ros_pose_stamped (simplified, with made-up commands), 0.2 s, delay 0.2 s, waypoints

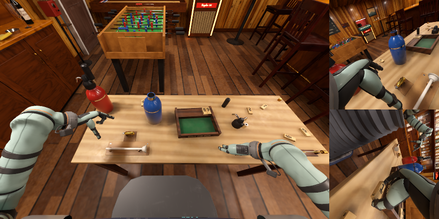R 304 -298 45, 41 -4 -91, 9 100 0, 30, tips 13 10 104, 13 67 106, 5 37 54. L 364 256 153, -13 -40 -91, -96 29 0, 61, tips 13 11 103, 13 -89 104, 5 -37 62. Base. Head 0 46. Camera 135 0 581, 60 0 -80, 0 -100 0
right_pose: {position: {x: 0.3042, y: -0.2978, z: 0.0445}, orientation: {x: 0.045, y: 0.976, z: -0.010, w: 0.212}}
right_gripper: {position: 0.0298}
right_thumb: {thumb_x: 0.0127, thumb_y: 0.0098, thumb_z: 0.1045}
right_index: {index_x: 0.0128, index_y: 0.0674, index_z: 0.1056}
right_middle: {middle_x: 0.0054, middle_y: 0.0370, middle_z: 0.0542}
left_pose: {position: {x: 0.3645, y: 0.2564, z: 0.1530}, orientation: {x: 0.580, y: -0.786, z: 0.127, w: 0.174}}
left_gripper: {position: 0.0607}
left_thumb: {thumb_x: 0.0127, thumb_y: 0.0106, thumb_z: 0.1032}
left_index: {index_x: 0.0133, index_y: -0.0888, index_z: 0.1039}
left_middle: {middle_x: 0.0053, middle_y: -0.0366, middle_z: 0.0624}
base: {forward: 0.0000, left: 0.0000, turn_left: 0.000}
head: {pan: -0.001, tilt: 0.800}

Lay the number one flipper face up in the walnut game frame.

right_pose: {position: {x: 0.3629, y: -0.2436, z: 0.0602}, orientation: {x: 0.223, y: 0.952, z: -0.049, w: 0.205}}
right_gripper: {position: 0.0154}
right_thumb: {thumb_x: 0.0136, thumb_y: 0.0214, thumb_z: 0.1035}
right_index: {index_x: 0.0138, index_y: 0.0557, index_z: 0.1044}
right_middle: {middle_x: 0.0055, middle_y: 0.0380, middle_z: 0.0522}
left_pose: {position: {x: 0.3639, y: 0.2557, z: 0.1537}, orientation: {x: 0.583, y: -0.783, z: 0.131, w: 0.175}}
left_gripper: {position: 0.0613}
left_thumb: {thumb_x: 0.0127, thumb_y: 0.0102, thumb_z: 0.1033}
left_index: {index_x: 0.0137, index_y: -0.0890, index_z: 0.1043}
left_middle: {middle_x: 0.0051, middle_y: -0.0361, middle_z: 0.0634}
base: {forward: 0.0003, left: 0.0006, turn_left: 0.000}
head: {pan: -0.003, tilt: 0.802}
